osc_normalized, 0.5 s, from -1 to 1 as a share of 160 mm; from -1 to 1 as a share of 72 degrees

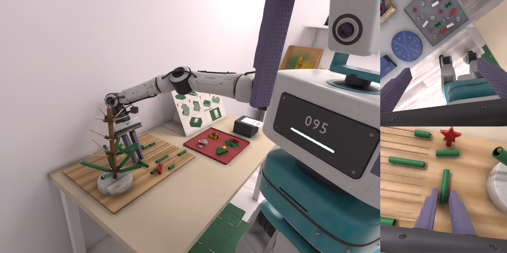R 371 -553 29, -24 44 -87, 87 49 0, 22. L 352 121 502, 0 0 -100, 0 -100 0, 128. Base. Camera 544 249 581, -41 -80 -43, -91 42 8

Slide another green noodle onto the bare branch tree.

[0.001, 0.000, 0.010, 0.000, 0.000, 0.000, 1.00, 0.000, 0.000, 0.000, 0.000, 0.000, 0.000, -1.00, 0.000, 0.000, 0.000]
